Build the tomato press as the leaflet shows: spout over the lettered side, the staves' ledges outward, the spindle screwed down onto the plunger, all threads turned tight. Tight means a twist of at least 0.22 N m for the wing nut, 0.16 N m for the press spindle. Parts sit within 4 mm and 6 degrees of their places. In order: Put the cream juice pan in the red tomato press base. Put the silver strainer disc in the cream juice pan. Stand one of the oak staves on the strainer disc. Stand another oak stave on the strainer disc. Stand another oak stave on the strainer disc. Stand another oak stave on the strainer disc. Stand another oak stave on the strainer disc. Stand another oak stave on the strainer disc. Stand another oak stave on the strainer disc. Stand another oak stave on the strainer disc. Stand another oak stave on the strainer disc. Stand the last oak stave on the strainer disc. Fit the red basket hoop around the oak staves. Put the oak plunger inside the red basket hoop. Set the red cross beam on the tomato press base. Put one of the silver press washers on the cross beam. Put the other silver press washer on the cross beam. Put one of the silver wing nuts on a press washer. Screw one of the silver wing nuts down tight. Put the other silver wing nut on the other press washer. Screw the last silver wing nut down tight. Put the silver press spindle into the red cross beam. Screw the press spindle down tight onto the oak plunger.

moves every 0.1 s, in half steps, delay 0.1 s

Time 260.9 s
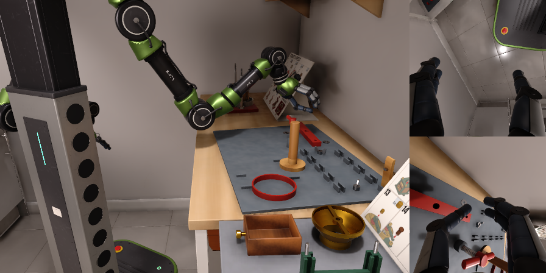C521 R601578527568560457521429433022t500480646i512519647m488519646e497577520 L367646588515595526452530418126t500575645i512426647m488426647e324572515

R529492351542588502500
R529492351544588501500
R529492351543588499500
R528490349545586499500
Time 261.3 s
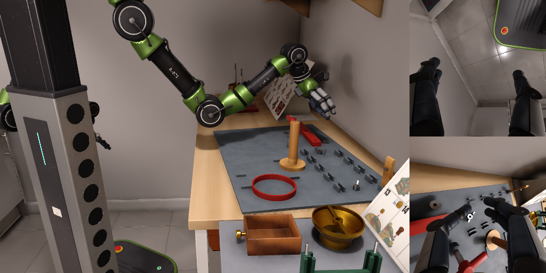C521 R606578501540574445480449416022t500480646i512519647m488519646e507570511 L367646588515595526452530418126t500575645i512426647m488426647e324572515

R528490349545586499500
R528490349547586498500
R528492349547584498500
R527492348547584498500
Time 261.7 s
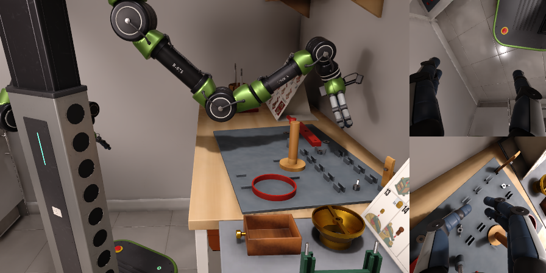C521 R610577478516586452443468424022t500480646i512519647m488519646e515563501 L367646588515595526452530418126t500575645i512426647m488426647e324572515

R527492348548582495500
R526492350548582495500
R523492358545576494500
R518492373541568494500
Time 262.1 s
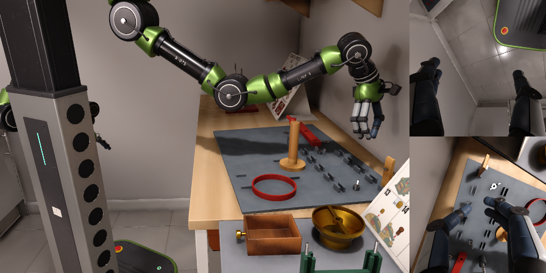C521 R616576449497598479409488460022t500480646i512519647m488519646e525544480 L367646588515595526452530418126t500575645i512426647m488426647e325572515

R512492404532552493500
R508494436522536495500
R502496469511520495500
hold
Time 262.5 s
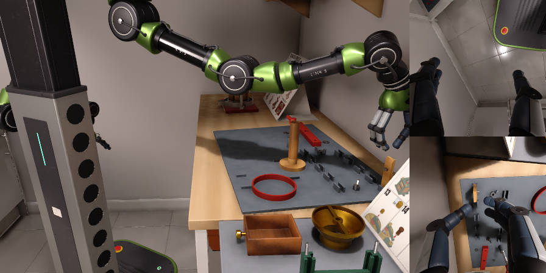C521 R618576434496600499401496488022t500480646i512519647m488519646e526533470 L367646588515595526452530418126t500575645i512426647m488426647e325572515

R499498498
hold
R498498501
hold
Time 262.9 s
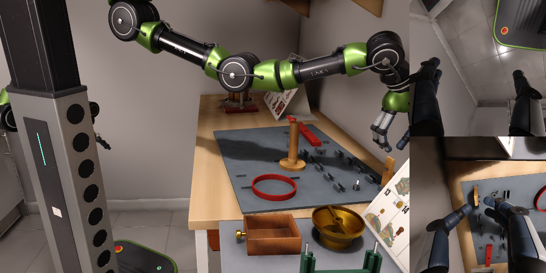C521 R618575433497600500401497490022t500480646i512519647m488519646e526533470 L367646588515595526452530418126t500575645i512426647m488426647e325572515

hold
R497498503
R495498504
hold
hold
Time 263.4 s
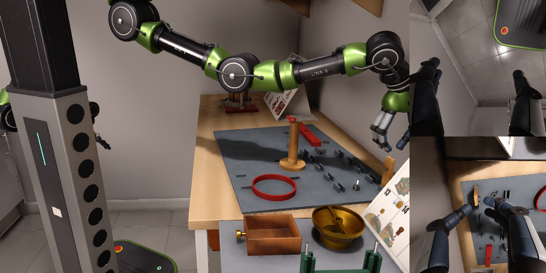C521 R618576433497600499401497490022t500480646i512519647m488519646e526534470 L367646588515595526452530418126t500575645i512426647m488426647e325572515

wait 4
R499506503
R501516502
R501532502501500502500
R501540502
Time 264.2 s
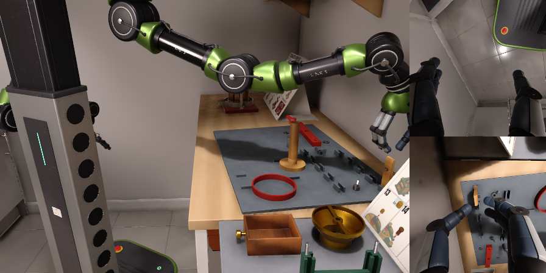C521 R618577433497600499401497490022t500480646i512519647m488519646e526534470 L367646588515595526452530418126t500575645i512426647m488426647e325572515

R501544502
R501540502
R498530501
R498518501
